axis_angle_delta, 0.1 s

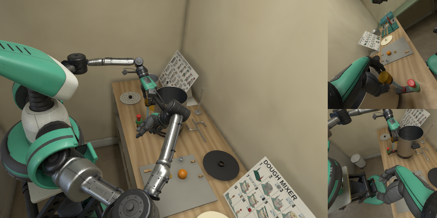R 307 -170 411, -68 17 -71, 58 72 -38, 29, tips 15 25 124, 24 69 125, 6 69 125, -10 40 66, -21 39 60. L 537 168 257, 0 -16 -99, -3 99 -16, 37, tips 15 -21 124, 23 -73 125, 6 -72 126, -10 -42 56, -22 -42 51. Base. Camera 34 -704 1034, 45 63 -64, 84 -54 6

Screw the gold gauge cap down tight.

right position: 0.0 -0.1 0.0; rotation: -0.33 -0.84 0.44 0.1; gripper: 3.0; thumb: 0.0 -0.1 0.0; index: 0.0 0.0 0.0; middle: 0.0 0.0 0.0; ring: 0.0 0.0 0.0
left position: -0.2 0.0 0.1; rotation: -0.01 -0.02 1.00 26.2; gripper: 4.1; thumb: 0.0 0.2 0.0; index: 0.0 -0.1 0.0; middle: 0.0 -0.2 0.0; ring: 0.0 0.0 0.2; little: 0.0 0.1 0.3
base: 0.0 0.0 0.0
